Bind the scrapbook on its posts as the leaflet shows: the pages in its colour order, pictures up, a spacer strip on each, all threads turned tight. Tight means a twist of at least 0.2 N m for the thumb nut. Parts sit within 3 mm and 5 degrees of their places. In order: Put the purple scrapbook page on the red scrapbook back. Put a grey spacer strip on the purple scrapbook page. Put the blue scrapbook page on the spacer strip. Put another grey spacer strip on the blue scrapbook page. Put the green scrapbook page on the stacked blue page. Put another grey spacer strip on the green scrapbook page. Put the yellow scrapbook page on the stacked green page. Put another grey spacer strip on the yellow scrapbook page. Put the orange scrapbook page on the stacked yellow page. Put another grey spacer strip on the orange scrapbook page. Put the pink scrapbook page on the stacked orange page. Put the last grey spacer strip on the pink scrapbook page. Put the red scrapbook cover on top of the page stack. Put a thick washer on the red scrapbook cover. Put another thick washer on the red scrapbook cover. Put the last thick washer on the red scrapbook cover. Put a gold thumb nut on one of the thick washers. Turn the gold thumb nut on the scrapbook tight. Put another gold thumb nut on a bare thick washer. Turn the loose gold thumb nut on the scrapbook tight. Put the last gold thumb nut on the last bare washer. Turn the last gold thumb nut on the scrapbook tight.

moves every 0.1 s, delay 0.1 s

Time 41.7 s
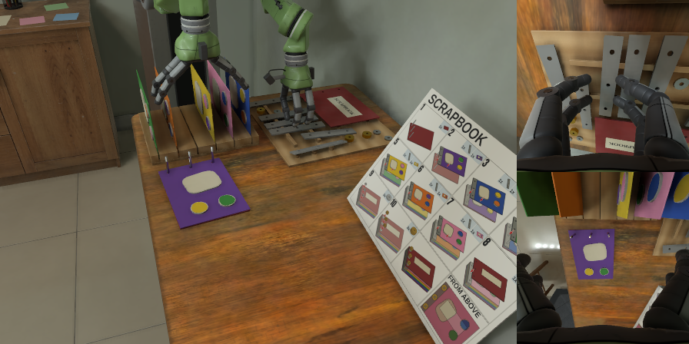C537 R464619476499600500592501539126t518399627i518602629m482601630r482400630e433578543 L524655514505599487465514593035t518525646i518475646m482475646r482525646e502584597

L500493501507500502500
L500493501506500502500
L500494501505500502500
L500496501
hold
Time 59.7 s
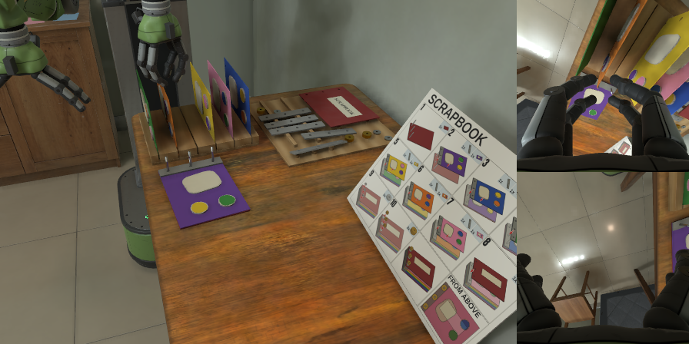C537 R378619457500600500600500505126t518399627i518602629m482601630r482400630e371578531 L442615490499600500569501572018t518517646i518483646m482483647r482517646e454573565

L501499501500500500500
hold
B500504503
B500515513
B500531526
B500544537
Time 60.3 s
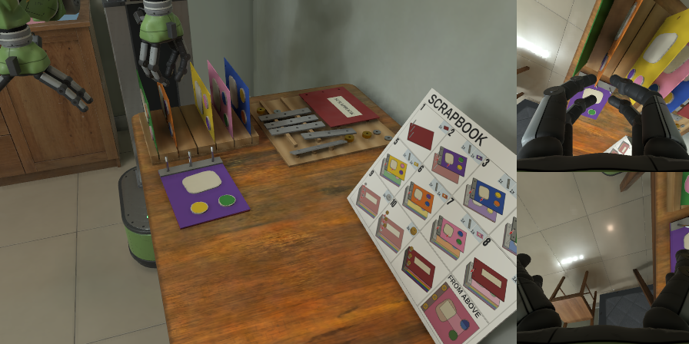C537 R382620457500600500600500507126t518399627i518602629m482601630r482400630e375578531 L445615491500600500568500573018t518517646i518483647m482483647r482517646e457573566

B500552542
B500552543
B500544537
B500531526
B500514512
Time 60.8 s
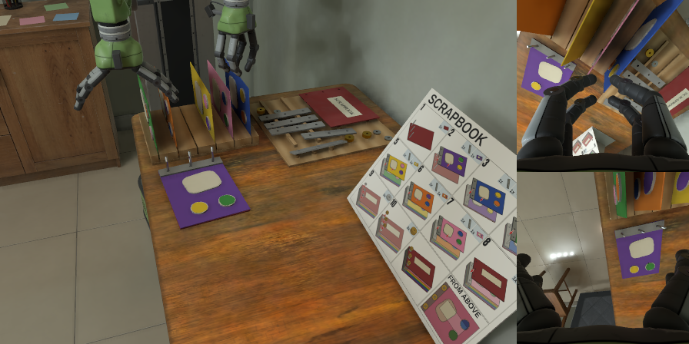C537 R430619464499600500598501521126t518399627i518602629m482601630r482400630e409578536 L488615508498600499557501582018t518517646i518483647m482483647r482517646e486573582

hold
hold
hold
hold
hold
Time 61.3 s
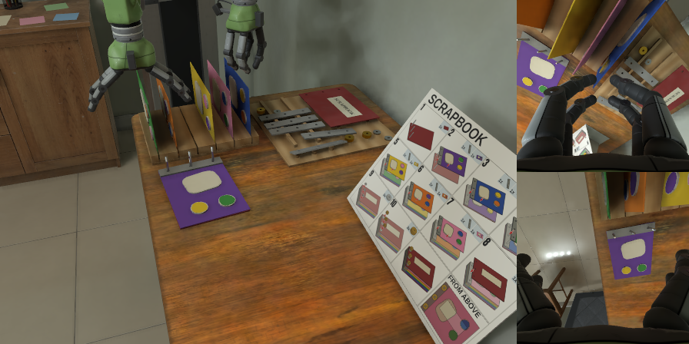C537 R432620464500600500597500523126t518399627i518602629m482601630r482400630e414578537 L489615509500600500555500583018t518517646i518483646m482483647r482517646e489573584

hold
hold
hold
hold
hold
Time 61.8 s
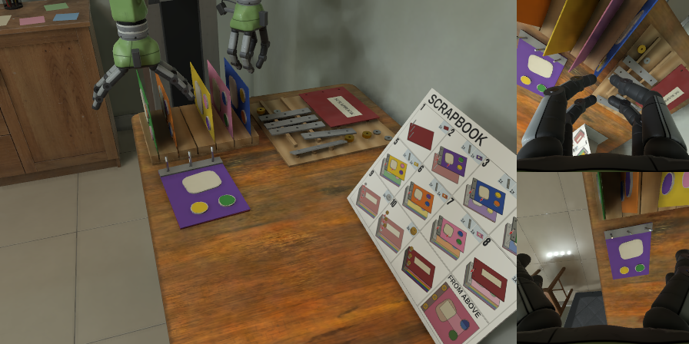C537 R434619465499600500597501523126t518399627i518602629m482601630r482400630e414578537 L491615510499600500555501583018t518517646i518483646m482483647r482517646e490573585

L499500503500504500500
L498501506500508500500
L495502508500512500500
L492503508500515500500
L491503508500518500500
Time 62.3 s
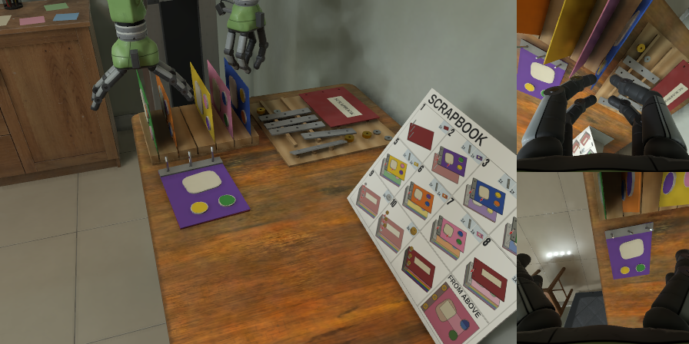C537 R434619465500600500597500523126t518399627i518602629m482601630r482400630e414578537 L489616511499600500566500575018t518517646i518483646m482483647r482517646e489574586

L490503509500519500500
L491504510500519500500e497503506
L491504509500519500500e497503506
L492503509500517500500
L493503508500515500500
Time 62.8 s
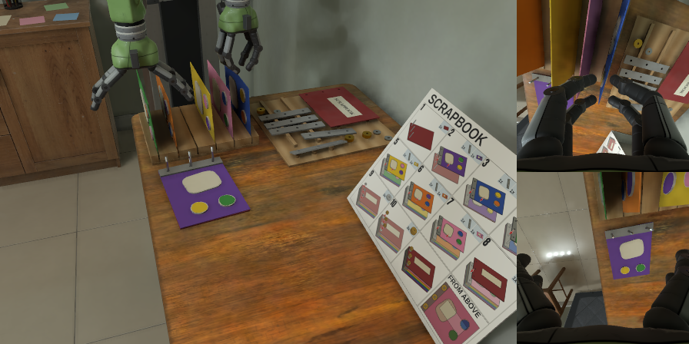C537 R434619465500600500597500523126t518399627i518602629m482601630r482400630e414578537 L484617515500600500586500552018t518517646i518483647m482483647r482517646e487576589

L495502506500512500500
L496501505500508500500
L498500503500504500500
L499500502
hold
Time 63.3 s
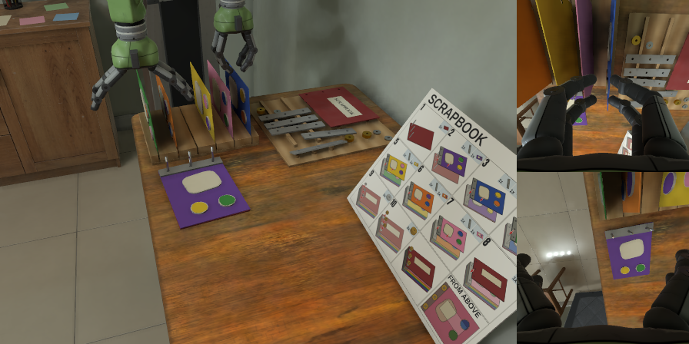C537 R434619465500600500597500523126t518399627i518602629m482601630r482400630e414578537 L482619517500600500594500535018t518517646i518483646m482483647r482517646e486578591

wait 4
L501499502
hold
hold
hold
L505505502
L509512503
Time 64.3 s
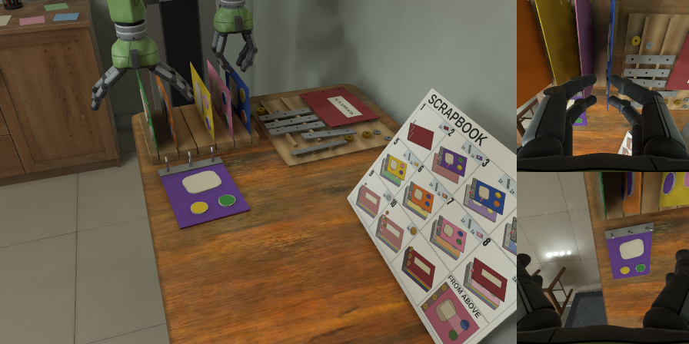C537 R434619465500600500597500523126t518399627i518602629m482601630r482400630e414578537 L482619517500600500594500535018t518517646i518483646m482483647r482517646e486578592

L509517503
L507518502
L504517502
L501513502
hold
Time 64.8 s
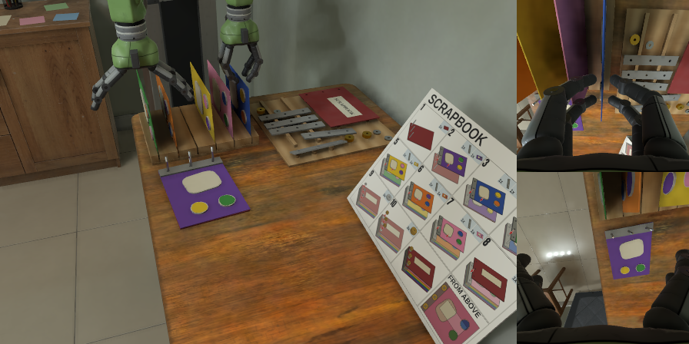C537 R434619465500600500597500523126t518399627i518602629m482601630r482400630e414578537 L485627518500600500594500535018t518517646i518483647m482483647r482517646e488583593

L500501501
hold
Lt500497500i500503500m500503500r500498500
Lt500495500i500505500m500506500r500496500
hold
Lt500495500i500505500m500506500r500495500
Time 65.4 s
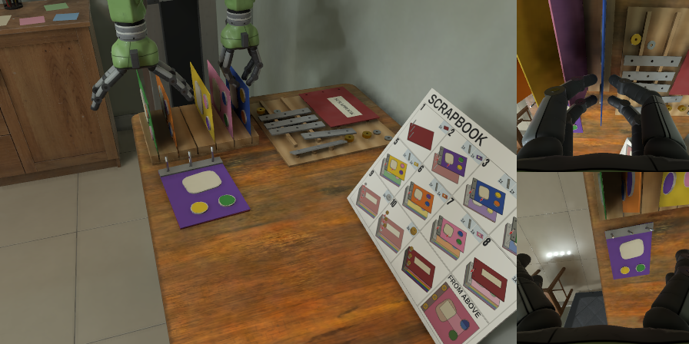C537 R434619465500600500597500523126t518399627i518602629m482601630r482400630e414578537 L485629518500600500594500535014t518515647i518485647m482485647r482515646e488584593

Lt500495500i500505500m500506500r500495500
Lt500495500i500505500m500506500
Lt500495500i500505500m500506500r500495500
Lt500495500i500505500r500495500
Lt500501500m500501499r500495500
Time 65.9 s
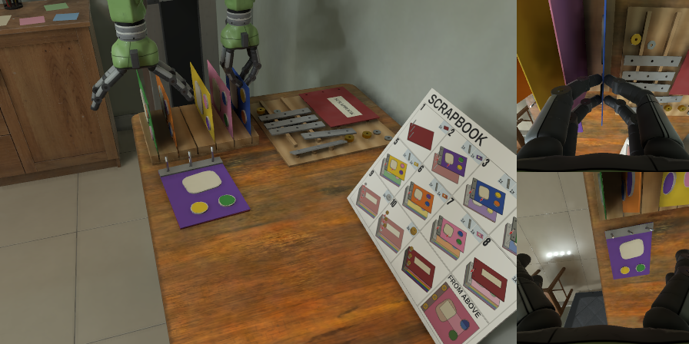C537 R434619465500600500597500523126t518399627i518602629m482601630r482400630e414578537 L485629518500600500594500535000t518508647i518492647m482492647r482509646e488584593

Lt500494497i500509496m500511495r500493497
Lt500483491i500524486m500526485r500478487
Lt500473484i500535475m500537474r500466476
Lt500472482i500537473m500539471r500463473
hold
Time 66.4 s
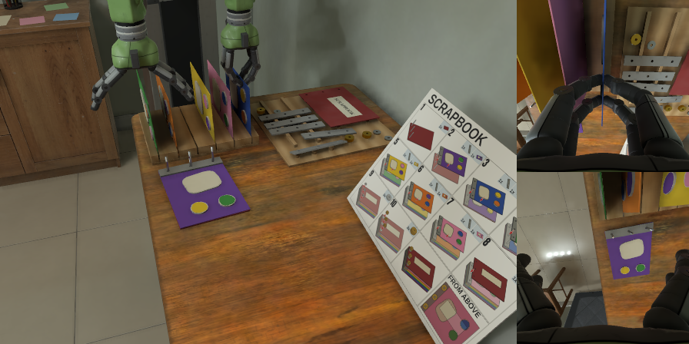C537 R434619465500600500597500523126t518399627i518602629m482601630r482400630e414578537 L485629518500600500594500535000t518506646i518494646m482495646r482506646e488584593

hold
R503496503500499498500 L500489501r500465474
R507493505501499497500 L500479501
R510490507502499495500 L502469497
R513488508503498493500 L504463491
R515485508503497492500 L507457483
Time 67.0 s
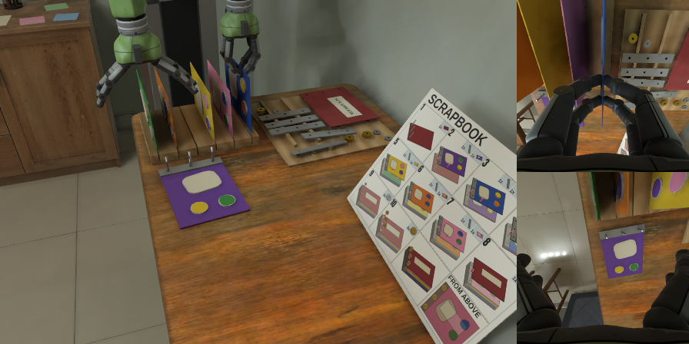C537 R437616467505600502597495524126t518399627i518602629m482601630r482400630e414576537 L486619517500600500594500534000t518505646i518494646m482495646r482506646e488580592

R517483509503497491500 L508455478
R519483510504497490500 L509454475
R520482511504496490500 L510454475
R520481511504496490500 L510454476
R520481511504497489500 L510455476499500502500
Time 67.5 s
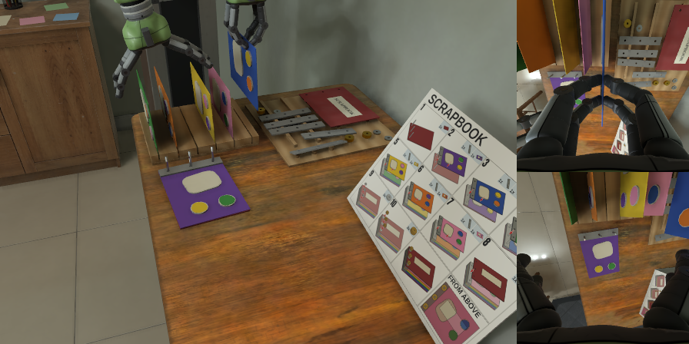C537 R447608472521597509593477530126t518399627i518602629m482601630r482400630e414570537 L490596504500600501594500535000t518505646i518494646m482495646r482506646e489561579

R520481511504497489500 L513461476497499506500
R520481511504497489500 L516469477494498511500
R521482512504496489500 L516482481493497515500
R521482512505496490500e500496498 L515492485492497516500e522493497
R521481511505496490500 L515497487492497516500
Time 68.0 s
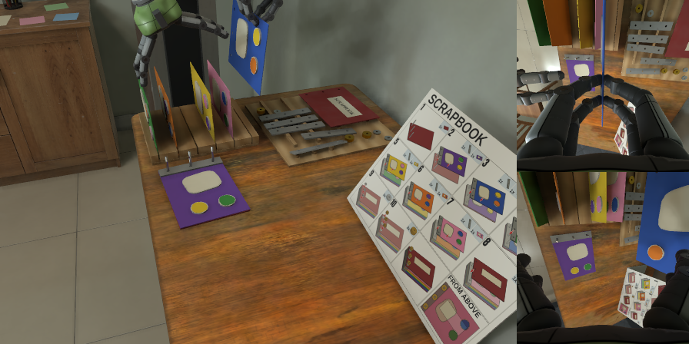C537 R458598477539591517584458533126t518399627i518602629m482601630r482400630e414564538 L497581492483598494591518537000t518505646i518494646m482495646r482506646e496546568

R520481511504497489500 L514497487492497516500
R519482511504497489500 L514499488492497517500
R519482511504496489500 L514498488491496517500
R520482511504496490500 L514499488492496517500
R520482511504497490500 L513499488492497516500
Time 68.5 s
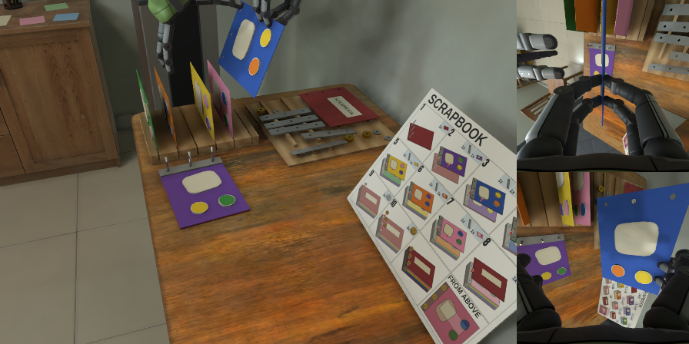C537 R470588483554579528572439534126t518399627i518602629m482601630r482400630e415561537 L504579483454586477577552537000t518505646i518494646m482495646r482506646e509548568

R521486511503497490500e502497497 L513498489493497515500e518510496
R520492511503497492500 L511498490493497513500
R517500511502499495500e504500502 L507499493495498510500
R513506509501500497500e503503503 L505498496496499507500
R509508507e503504502
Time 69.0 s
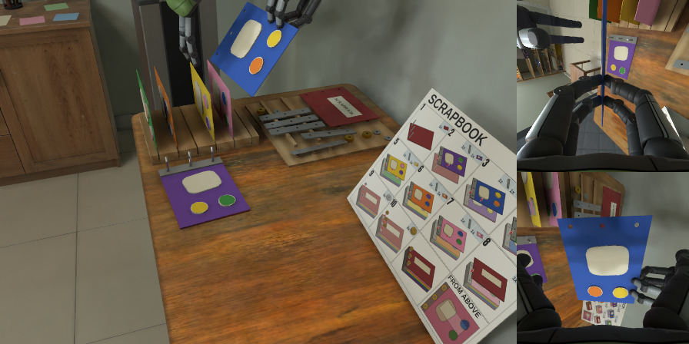C537 R480584488562571533563430533126t518399627i518602629m482601630r482400630e416560537 L508578478439572468564569534000t518505646i518494646m482495646r482506646e515551567

R506507505e503504500
Re502501499 L499499501t500474483i500537472m500538472
R500501502
hold
hold
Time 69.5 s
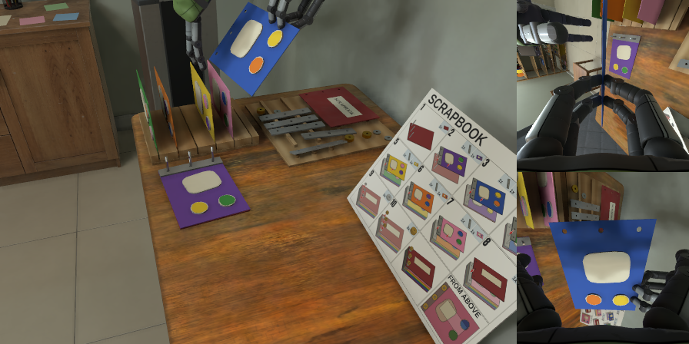C537 R482587489562571533562429533126t518399627i518602629m482601630r482400630e417561539 L509578477438571467563571533000t518505646i518494646m482495646r482506646e516551567

hold
hold
hold
L499499502
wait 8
R505505503500500499500t500500501i500499500m500501499r500498499
R510510506500499498500
R512514508501499498500m500501500
R513514508501500497500t500501500i500502498
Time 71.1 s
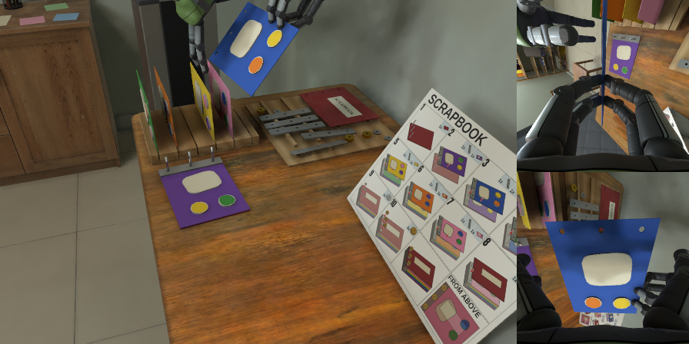C537 R485590490563569534561428533126t518399628i518598631m482601630r482398629e418564540 L509578477438571467563570533000t518505646i518494646m482495646r482506646e516551567

R511513506i500503498
R508510505500500498500m500499500
R505505504
hold
hold
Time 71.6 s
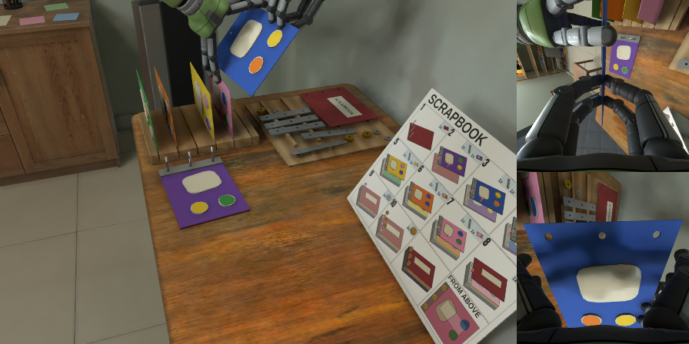C537 R489595492565567535559426533126t518400628i518601630m482601630r482398629e418568541 L509578478438571467563570533000t518505646i518494646m482495646r482506646e516551567

Rt500503503i500497502m500497502r500503502
Rt500509507i500490505m500491505r500509505
Rt500512510i500487508m500487508r500512507
Rt500512510i500487508m500487508r500512507
Rt500510507i500493505m500490507r500511507 Lm500537473
